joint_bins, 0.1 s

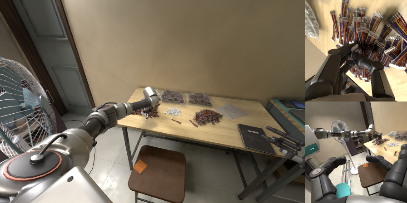R joints 87 36 -129 63 27 86 158, 633 -154 992, -23 97 7, 93 24 -26, 45, tips 0 -32 129, 23 102 129, 0 30 131, -23 102 130. L joints 60 41 -67 59 39 -70 66, 754 578 787, 33 41 -85, -63 -57 -52, 0, tips 0 0 140, 23 -4 146, 0 -12 149, -23 2 144. Torso joints 634. Base. Camera 121 53 1383, 67 49 -55, 59 -81 0

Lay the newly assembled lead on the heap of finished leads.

128 128 128 128 128 128 128 91 128 128 128 128 128 128 128 128 128 128 128 128 128 128 128 128 128 128 128 0 128 131 129 128 125 129 128 122 130 128 127 128 128 128 128 128
